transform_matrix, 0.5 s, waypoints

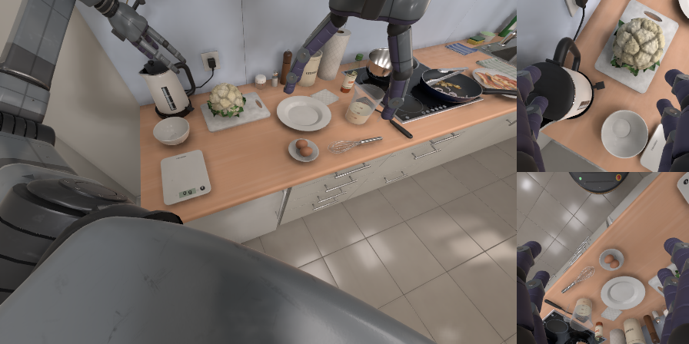R 452 23 416, 0 0 -100, 0 100 0, 151, tips 22 -87 176, 22 87 176, -22 87 176, -22 -87 176. L 627 652 285, 48 -15 -87, -27 -96 2, 151, tips 22 88 176, 22 -88 175, -22 -87 176, -22 88 176. Camera 114 29 607, 50 23 -83, 42 -91 0
right matrix: -1.000 -0.001 -0.001 0.452 -0.001 1.000 0.001 0.023 0.001 0.001 -1.000 0.416; gripper: 0.151; thumb: 0.022 -0.087 0.176; index: 0.022 0.087 0.176; middle: -0.022 0.087 0.176; ring: -0.022 -0.087 0.176
left matrix: 0.834 -0.275 0.478 0.627 -0.230 -0.961 -0.151 0.652 0.502 0.016 -0.865 0.285; gripper: 0.151; thumb: 0.022 0.088 0.176; index: 0.022 -0.088 0.175; middle: -0.022 -0.087 0.176; ring: -0.022 0.088 0.176

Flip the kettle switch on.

right matrix: -1.000 -0.001 0.000 0.452 -0.001 1.000 0.000 0.023 0.000 0.000 -1.000 0.416
left matrix: 0.701 -0.482 0.526 0.630 -0.383 -0.876 -0.293 0.589 0.602 0.004 -0.799 0.238; index: 0.022 -0.088 0.176
